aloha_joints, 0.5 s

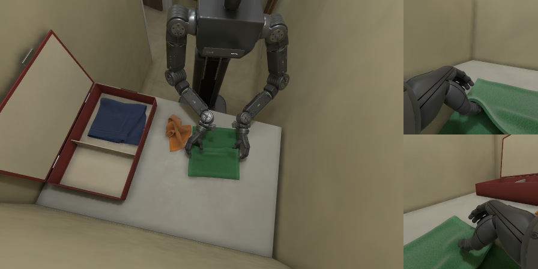R joints 5 6 -40 87 -61 -68 141, 525 -108 42, 79 14 -59, 32 -92 21, 48, tips 13 9 104, 17 70 105, 3 70 106, -10 70 102, -23 72 92. L joints 11 30 -50 95 -43 -44 133, 530 119 40, 60 -47 -64, -75 -60 -27, 41, tips 13 -13 104, 18 -66 105, 3 -66 105, -10 -66 102, -23 -68 92. Torso joints 785. Base. Camera 815 -186 1097, -35 10 -93, 1 99 10
[0.186, 0.524, -0.869, 1.666, -0.749, -0.773, 2.327, 0.50, 0.013, -0.013, 0.104, 0.018, -0.066, 0.105, 0.003, -0.066, 0.105, -0.010, -0.066, 0.102, -0.023, -0.068, 0.092, 0.087, 0.113, -0.690, 1.524, -1.071, -1.179, 2.457, 0.60, 0.013, 0.009, 0.104, 0.017, 0.070, 0.105, 0.003, 0.070, 0.106, -0.010, 0.070, 0.102, -0.023, 0.072, 0.092, 0.785, 0.000, 0.000, 0.000]

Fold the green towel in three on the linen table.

[0.184, 0.530, -0.866, 1.675, -0.743, -0.775, 2.322, 0.49, 0.013, -0.013, 0.104, 0.018, -0.066, 0.105, 0.003, -0.066, 0.106, -0.010, -0.065, 0.102, -0.024, -0.068, 0.091, 0.087, 0.113, -0.690, 1.523, -1.071, -1.179, 2.457, 0.60, 0.013, 0.009, 0.104, 0.017, 0.070, 0.105, 0.004, 0.069, 0.106, -0.010, 0.070, 0.102, -0.023, 0.072, 0.092, 0.785, 0.000, 0.000, 0.000]
